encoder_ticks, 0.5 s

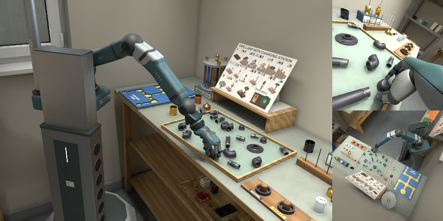R joints 104 55 79 7 20, -89 -689 28, 19 -11 -98, -51 -86 0, 25, tips 15 19 125, 15 74 125, 6 43 74. Torso joints 664. Base. Camera -1240 -811 743, 87 26 -41, 29 -96 3
3235,2677,2947,2130,2280,25,15,19,125,15,74,125,6,43,74,664,0,0,2048

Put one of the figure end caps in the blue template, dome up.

3235,2678,2946,2131,2280,13,15,28,125,15,66,125,6,44,74,664,0,0,2048
